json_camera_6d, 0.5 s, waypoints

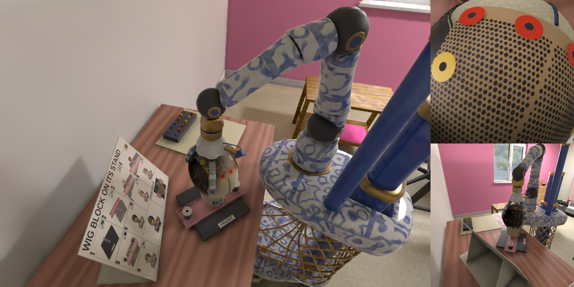R -13 80 748, -2 70 71, -83 39 -40, 142, tips 0 -88 142, 71 41 146, -72 42 145. Base. Camera 823, 2 -70 -71
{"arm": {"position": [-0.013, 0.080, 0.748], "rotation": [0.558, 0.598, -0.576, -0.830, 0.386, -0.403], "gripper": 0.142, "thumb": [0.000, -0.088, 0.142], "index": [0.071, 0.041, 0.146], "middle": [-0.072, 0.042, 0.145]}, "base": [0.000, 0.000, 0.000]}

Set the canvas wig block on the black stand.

{"arm": {"position": [-0.013, 0.084, 0.753], "rotation": [0.558, 0.598, -0.575, -0.830, 0.388, -0.401], "gripper": 0.138, "thumb": [0.000, -0.056, 0.150], "index": [0.022, 0.013, 0.149], "middle": [-0.023, 0.012, 0.149]}, "base": [0.000, 0.000, 0.000]}
